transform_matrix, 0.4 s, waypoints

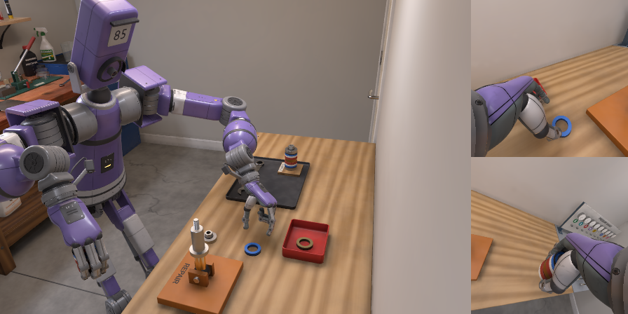R 526 -352 247, 1 -3 -100, 99 -16 1, 41, tips 15 18 124, 22 73 125, 4 75 125, -12 68 122. L 594 117 70, 9 -43 -90, -99 -17 -1, 39, tips 15 -10 124, 14 -83 125, 7 -44 74, -10 -40 66. Base. Camera 1135 -622 775, -57 69 -45, 78 62 -4
right matrix: 0.160 0.987 0.006 0.526 0.987 -0.159 -0.034 -0.352 -0.033 0.012 -0.999 0.247; gripper: 0.041; thumb: 0.015 0.018 0.124; index: 0.022 0.073 0.125; middle: 0.004 0.075 0.125; ring: -0.012 0.068 0.122
left matrix: 0.149 -0.985 0.086 0.594 -0.886 -0.172 -0.430 0.117 0.439 -0.012 -0.898 0.070; gripper: 0.039; thumb: 0.015 -0.010 0.124; index: 0.014 -0.083 0.125; middle: 0.007 -0.044 0.074; ring: -0.010 -0.040 0.066
base: 0.000 0.000 0.000

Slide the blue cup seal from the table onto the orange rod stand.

right matrix: 0.160 0.987 0.005 0.527 0.987 -0.159 -0.035 -0.352 -0.034 0.011 -0.999 0.246; gripper: 0.026; thumb: 0.018 0.038 0.120; index: 0.020 0.062 0.123; middle: 0.005 0.067 0.123
left matrix: 0.146 -0.986 0.082 0.589 -0.884 -0.167 -0.437 0.113 0.444 -0.009 -0.896 0.068; middle: 0.007 -0.044 0.072
base: 0.000 0.000 -0.001
